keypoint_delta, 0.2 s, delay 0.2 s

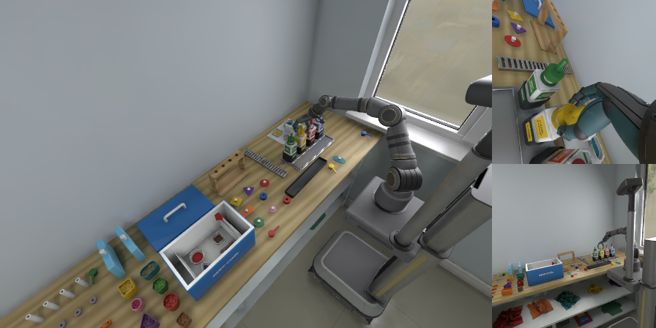R 257 901 1061, 0 100 0, -98 0 20, 42, tips 12 12 104, 21 67 105, 5 67 105. Base. Camera 1059, -5 74 67, 100 6 0

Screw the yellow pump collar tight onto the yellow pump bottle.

R499500499495501501504501500t500502500i499498500m500498500 B500500500
